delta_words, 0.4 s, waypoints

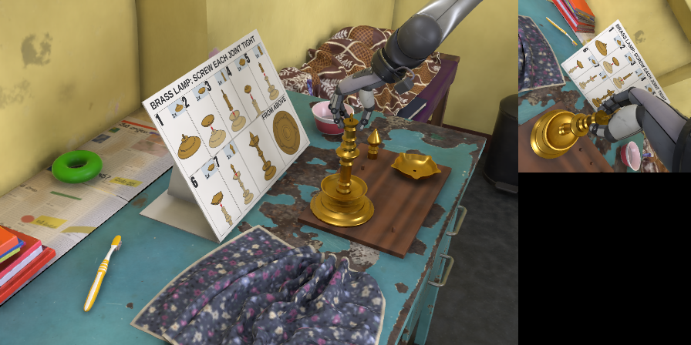R 172 525 954, 0 100 0, -93 0 37, 21, tips 13 22 104, 17 55 105, 3 56 105, -11 50 102. Base. Camera 734, 0 55 83, 100 -1 0

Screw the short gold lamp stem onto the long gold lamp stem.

R left 2 down 1 away 2 cw 55 close 15t501515496i500492498m500494498r500500500 B500500500
